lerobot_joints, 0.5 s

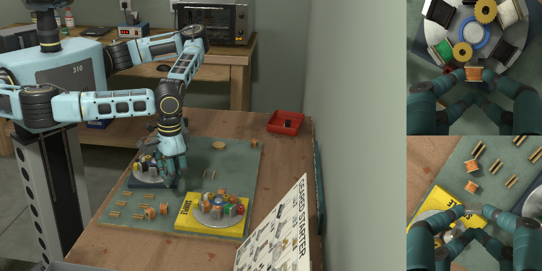R joints 97 -1 -95 51 -81 90 71, 554 21 121, 0 0 -100, -94 33 0, 18, tips 19 -18 130, 19 17 130, -19 5 130, -19 -4 131. L joints 109 52 -115 121 -85 73 -133, 409 168 65, 3 -5 -100, -94 33 -4, 16, tips 19 16 129, 19 -17 131, -19 -4 130, -19 5 130. Torso joints 669. Base. Camera 1252 -618 733, -60 66 -46, 74 67 -1
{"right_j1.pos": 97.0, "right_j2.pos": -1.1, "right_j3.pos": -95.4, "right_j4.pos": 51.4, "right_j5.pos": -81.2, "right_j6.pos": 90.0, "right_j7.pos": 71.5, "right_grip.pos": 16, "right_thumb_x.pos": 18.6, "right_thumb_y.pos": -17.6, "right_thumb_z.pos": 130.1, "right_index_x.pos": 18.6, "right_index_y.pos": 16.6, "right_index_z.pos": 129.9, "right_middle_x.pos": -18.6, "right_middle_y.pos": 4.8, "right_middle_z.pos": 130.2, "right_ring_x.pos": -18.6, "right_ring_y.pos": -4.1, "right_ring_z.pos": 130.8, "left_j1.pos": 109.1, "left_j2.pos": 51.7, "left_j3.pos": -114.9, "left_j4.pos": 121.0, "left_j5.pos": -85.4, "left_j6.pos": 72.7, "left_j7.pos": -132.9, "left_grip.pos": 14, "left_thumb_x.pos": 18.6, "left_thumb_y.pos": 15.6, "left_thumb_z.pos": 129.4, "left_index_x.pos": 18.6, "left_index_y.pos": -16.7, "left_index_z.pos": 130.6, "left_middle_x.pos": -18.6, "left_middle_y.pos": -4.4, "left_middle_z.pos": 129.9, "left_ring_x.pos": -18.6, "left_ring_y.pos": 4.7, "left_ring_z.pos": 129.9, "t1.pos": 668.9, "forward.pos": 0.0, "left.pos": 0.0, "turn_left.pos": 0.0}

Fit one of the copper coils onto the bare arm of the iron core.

{"right_j1.pos": 97.1, "right_j2.pos": -1.0, "right_j3.pos": -95.3, "right_j4.pos": 51.5, "right_j5.pos": -81.2, "right_j6.pos": 90.0, "right_j7.pos": 71.6, "right_grip.pos": 3, "right_thumb_x.pos": 18.6, "right_thumb_y.pos": 11.2, "right_thumb_z.pos": 115.6, "right_index_x.pos": 18.6, "right_index_y.pos": -27.1, "right_index_z.pos": 95.1, "right_middle_x.pos": -18.6, "right_middle_y.pos": -33.3, "right_middle_z.pos": 94.5, "right_ring_x.pos": -18.6, "right_ring_y.pos": 36.4, "right_ring_z.pos": 92.7, "left_j1.pos": 108.8, "left_j2.pos": 49.7, "left_j3.pos": -114.3, "left_j4.pos": 121.5, "left_j5.pos": -85.5, "left_j6.pos": 72.5, "left_j7.pos": -130.5, "left_grip.pos": 1, "left_thumb_x.pos": 18.6, "left_thumb_y.pos": -13.5, "left_thumb_z.pos": 113.4, "left_index_x.pos": 18.6, "left_index_y.pos": 27.2, "left_index_z.pos": 96.8, "left_middle_x.pos": -18.6, "left_middle_y.pos": 34.5, "left_middle_z.pos": 94.7, "left_ring_x.pos": -18.6, "left_ring_y.pos": -34.2, "left_ring_z.pos": 94.7, "t1.pos": 668.9, "forward.pos": 0.0, "left.pos": -0.2, "turn_left.pos": 0.0}
